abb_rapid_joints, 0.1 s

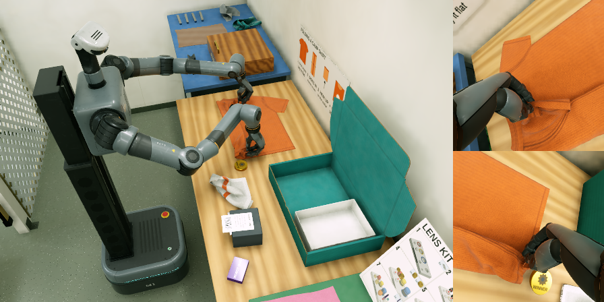R joints 54 27 -50 75 54 -92 66, 613 -80 37, -52 17 -84, 79 -27 -55, 0, tips 16 48 120, 24 53 124, 6 56 124, -13 50 121. L joints 54 43 -47 67 61 -81 32, 667 273 51, -45 -4 -89, -89 -6 45, 0, tips 16 -44 121, 24 -56 124, 6 -55 124, -13 -51 121. Torso joints 636. Base. Camera 311 -1286 1214, 12 72 -69, 97 -22 -6
T_ROB_R: MoveAbsJ [53.9,27.3,-49.9,75.2,53.9,-92.4,65.7], vmax, fine, tool0;
T_ROB_R: g_MoveTo 0.0;
T_ROB_R: Set_thumb [16.1,47.5,119.7];
T_ROB_R: Set_index [24.1,53.5,123.6];
T_ROB_R: Set_middle [5.6,55.9,124.2];
T_ROB_R: Set_ring [-12.9,50.3,121.2];
T_ROB_L: MoveAbsJ [53.7,43.3,-47.0,67.2,61.1,-80.7,31.6], vmax, fine, tool0;
T_ROB_L: g_MoveTo 0.0;
T_ROB_L: Set_thumb [16.1,-44.0,121.2];
T_ROB_L: Set_index [24.3,-56.2,124.4];
T_ROB_L: Set_middle [5.6,-55.1,124.1];
T_ROB_L: Set_ring [-12.9,-50.6,121.0];
Set_torso [635.8];
Set_base [0.0,0.0,0.0];

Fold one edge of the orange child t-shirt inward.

T_ROB_R: MoveAbsJ [56.0,25.2,-49.6,68.7,55.3,-91.9,64.9], vmax, fine, tool0;
T_ROB_R: Set_thumb [20.5,65.9,110.1];
T_ROB_R: Set_index [23.1,39.5,117.0];
T_ROB_R: Set_middle [5.6,47.0,120.1];
T_ROB_R: Set_ring [-13.0,51.0,121.2];
T_ROB_L: MoveAbsJ [57.8,38.1,-48.6,55.7,62.0,-79.6,27.6], vmax, fine, tool0;
T_ROB_L: Set_thumb [20.3,-66.5,110.2];
T_ROB_L: Set_index [23.2,-39.2,116.8];
T_ROB_L: Set_middle [5.6,-47.6,120.3];
T_ROB_L: Set_ring [-13.0,-50.5,121.0];
Set_base [-0.2,0.0,0.0];
